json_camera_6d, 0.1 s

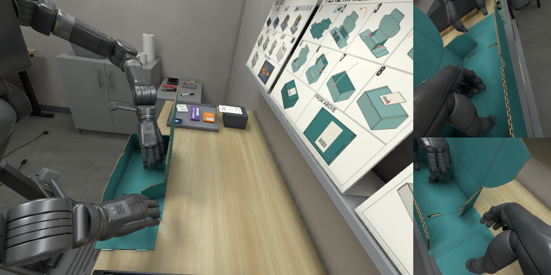R -182 198 463, -17 64 75, 78 -38 50, 70, tips 15 5 125, 21 90 125, 4 91 125, -12 93 121, -28 94 108. L -212 78 682, -14 83 54, -39 -55 74, 49, tips 15 -15 124, 21 -80 125, 4 -80 125, -12 -79 122, -27 -82 109. Base. Camera 1303, 13 -83 -55
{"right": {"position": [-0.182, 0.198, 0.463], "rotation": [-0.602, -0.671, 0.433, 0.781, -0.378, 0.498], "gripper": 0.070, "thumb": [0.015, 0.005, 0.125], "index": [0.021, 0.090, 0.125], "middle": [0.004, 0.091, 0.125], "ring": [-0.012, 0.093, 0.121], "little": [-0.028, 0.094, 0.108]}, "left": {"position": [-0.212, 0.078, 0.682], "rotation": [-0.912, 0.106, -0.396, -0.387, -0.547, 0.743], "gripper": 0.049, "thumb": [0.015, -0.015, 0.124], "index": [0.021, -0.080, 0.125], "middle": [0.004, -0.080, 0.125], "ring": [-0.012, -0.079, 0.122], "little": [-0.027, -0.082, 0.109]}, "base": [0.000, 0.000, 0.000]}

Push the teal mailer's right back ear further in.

{"right": {"position": [-0.191, 0.197, 0.467], "rotation": [-0.692, -0.586, 0.422, 0.703, -0.414, 0.578], "gripper": 0.075, "thumb": [0.015, 0.002, 0.124], "index": [0.021, 0.092, 0.126], "middle": [0.004, 0.092, 0.125], "ring": [-0.012, 0.093, 0.121], "little": [-0.028, 0.093, 0.108]}, "left": {"position": [-0.215, 0.084, 0.688], "rotation": [-0.912, 0.105, -0.397, -0.385, -0.553, 0.739], "gripper": 0.034, "thumb": [0.015, -0.022, 0.124], "index": [0.021, -0.077, 0.125], "middle": [0.003, -0.083, 0.126], "ring": [-0.012, -0.080, 0.122], "little": [-0.027, -0.082, 0.109]}, "base": [0.000, 0.000, 0.000]}
